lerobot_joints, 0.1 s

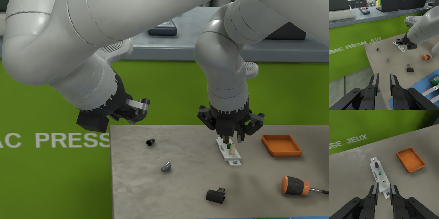R joints 57 59 70 134 -30 34 -77, 298 -446 71, -21 -59 -78, -95 32 1, 24. L joints 26 59 -11 57 -51 63 104, 521 -234 192, -28 -76 -59, -93 36 -2, 24. Camera 493 597 525, -5 -93 -36, -100 3 5
{"right_j1.pos": 57.3, "right_j2.pos": 59.2, "right_j3.pos": 69.8, "right_j4.pos": 134.0, "right_j5.pos": -30.4, "right_j6.pos": 34.3, "right_j7.pos": -76.8, "right_grip.pos": 28, "left_j1.pos": 26.5, "left_j2.pos": 58.6, "left_j3.pos": -10.9, "left_j4.pos": 57.4, "left_j5.pos": -50.5, "left_j6.pos": 63.1, "left_j7.pos": 104.0, "left_grip.pos": 28}

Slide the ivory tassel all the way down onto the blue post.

{"right_j1.pos": 61.4, "right_j2.pos": 57.3, "right_j3.pos": 75.6, "right_j4.pos": 132.1, "right_j5.pos": -25.8, "right_j6.pos": 40.6, "right_j7.pos": -78.4, "right_grip.pos": 28, "left_j1.pos": 26.5, "left_j2.pos": 58.6, "left_j3.pos": -10.9, "left_j4.pos": 57.5, "left_j5.pos": -50.5, "left_j6.pos": 63.0, "left_j7.pos": 104.0, "left_grip.pos": 29}
